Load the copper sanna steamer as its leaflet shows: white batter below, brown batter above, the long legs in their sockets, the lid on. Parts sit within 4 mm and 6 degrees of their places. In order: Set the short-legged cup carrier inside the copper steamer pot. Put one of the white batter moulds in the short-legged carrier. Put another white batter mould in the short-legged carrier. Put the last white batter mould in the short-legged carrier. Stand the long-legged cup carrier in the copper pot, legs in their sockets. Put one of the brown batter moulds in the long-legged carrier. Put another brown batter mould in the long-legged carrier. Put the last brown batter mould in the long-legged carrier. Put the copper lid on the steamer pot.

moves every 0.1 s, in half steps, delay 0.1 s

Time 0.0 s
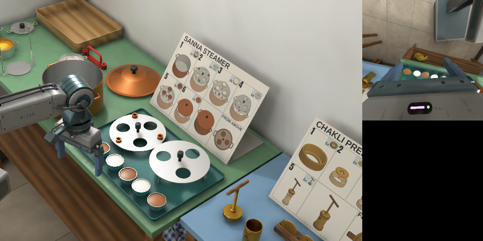C540 R450753507500600499413500549110e373699465

hold
R502502511498494499500
R506506528496486499500
R513512548494478498500
R518516563493470497500
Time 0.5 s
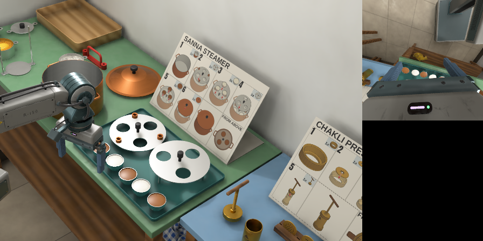C540 R451754511501600497409502542110e375699466

R521518573491466496500
R522518575489464496500e559500531
R522518575490464494500e559504531
R521518577491464494500
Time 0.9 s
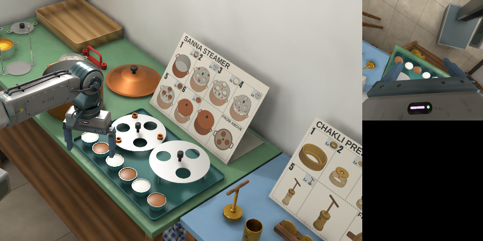C540 R455758525504600492402506521110e386698472

R521520577491462496500
R521520577491462496500
R521520577491464496500
R521520577491464494500e556510548
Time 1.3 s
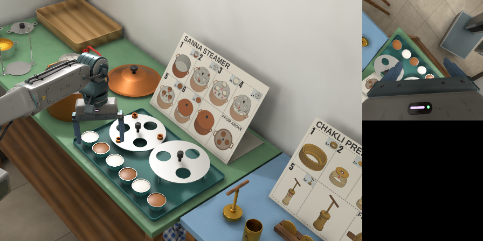C540 R460762541510599486401509493110e399699481

R521520577491464494500e556514548
R522522575491464494466
R522522575491464496500
R523522578491462496500
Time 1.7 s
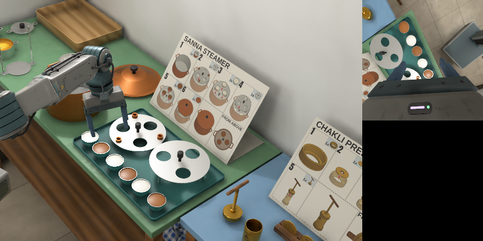C540 R465767559518597483408511463076e411701491

R523522578491462494500
R521524577491464494500
R521526577491464494500e541524559
R521526577491462494500e541528559
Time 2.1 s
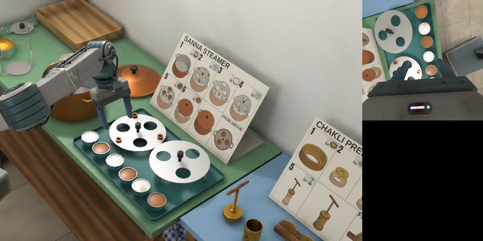C540 R470772576526595482422510438076e420704505

R522526575489462496500
R522528575489464496500
R522532575491464494500
R520534574491462494500
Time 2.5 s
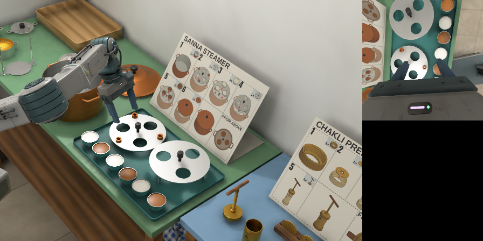C540 R475778593533593483442506419076e428709518

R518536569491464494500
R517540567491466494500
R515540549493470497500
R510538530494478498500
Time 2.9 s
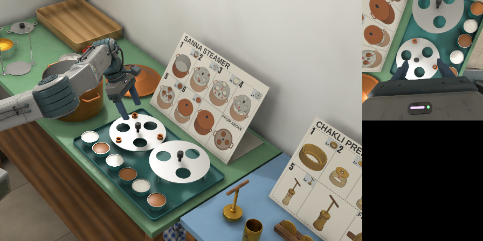C540 R479786607540590486466501406076e433715531

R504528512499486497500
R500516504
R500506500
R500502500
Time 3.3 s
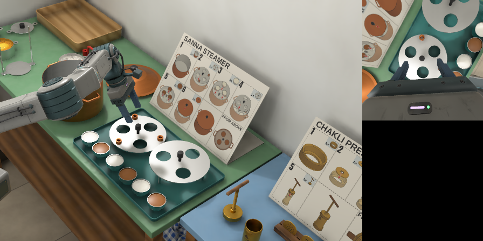C540 R480791610542590489474500403076e435719533

hold
hold
R510518491e507516494
R520534482e511526489
R525542480
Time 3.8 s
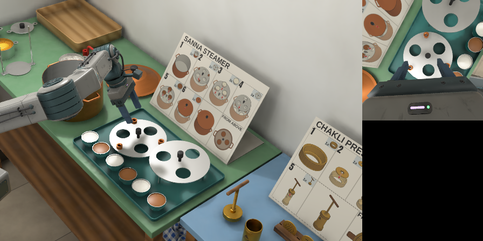C540 R480793609542590489474500403076e436720533

R522542483
R513538490
R504536495500500500468
R500534500
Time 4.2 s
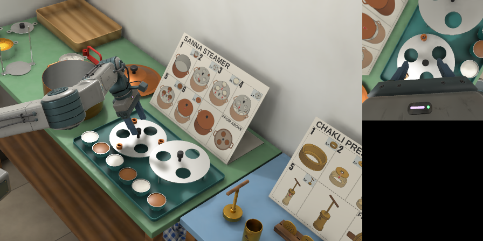C540 R485801606542590489474500404076e438725531

R499530502
R500518500
R498506499
R498500499
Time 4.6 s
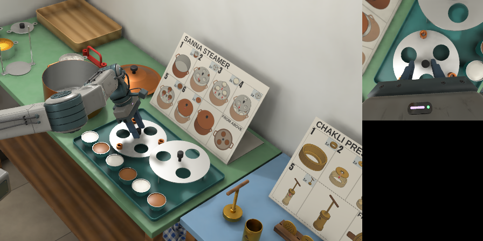C540 R485808606542590489474500404044e439728531

R500500500500500500460
R502500501500500500460
R500500500500500500464
hold
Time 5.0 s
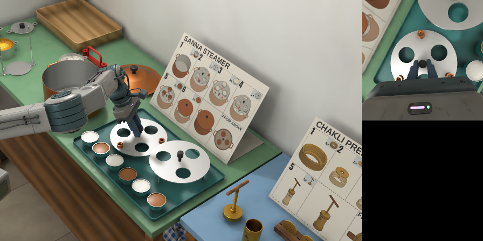C540 R485808606542590489474500404019e439728531

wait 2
R500474500
R497446501500496500500
R489416506500492500500
R479400511500488500500e480452490
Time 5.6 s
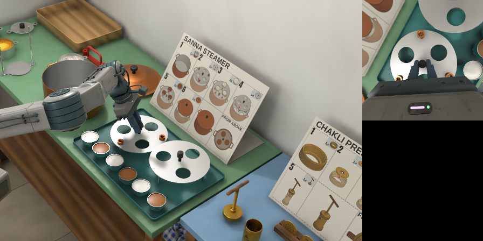C540 R485803606542590489475500403019e438725531

R464396520500486500500
R450404528500486500500
R436416537500486500500
R426426542500484500500
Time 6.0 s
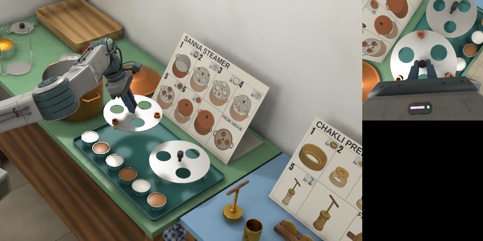C540 R479784609543590493483500401019e433714529

R417438547500484500500
R410448549500486500500e481470527
R405460551500486500500e485478533
R405470551500486500500
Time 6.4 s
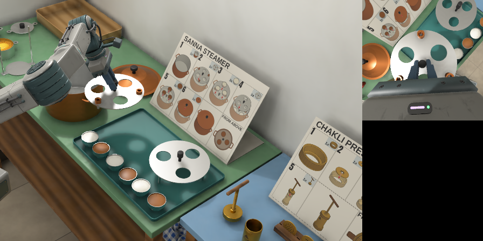C540 R460768619544590498495500400019e428706533

R402478554500486500500
R399486555499484502500
R402494554500484500500e486490552
R400500553500486500500e488496558
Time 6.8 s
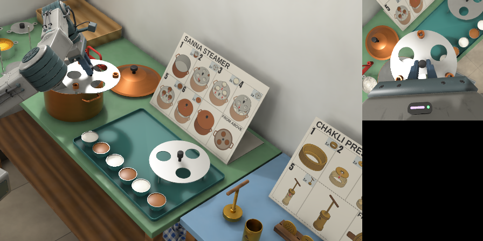C540 R439763631544590503506500400019e424701543

R402510552500486500500
R412518549500486500500
R440530532500490500500
R468536515
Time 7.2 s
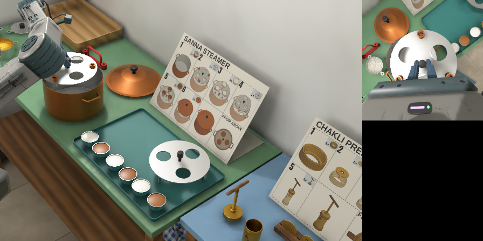C540 R421765641544590507516500401019e421700555

R490528505501498503500
R497514501
hold
hold
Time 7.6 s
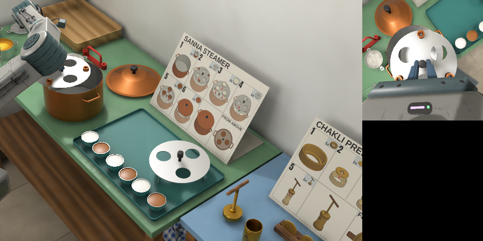C540 R415771644543590509519500402019e421702559

hold
R513502516
R526506532
R533514543499500497500
R530524539e508530533
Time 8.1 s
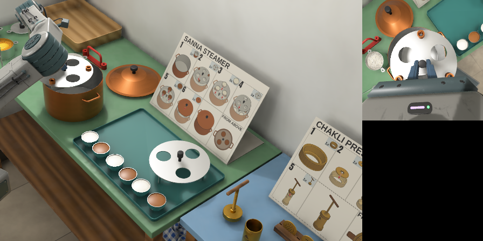C540 R417772647542590508519500402019e422703561

R520542527
R510560513
R503566503
R500566500
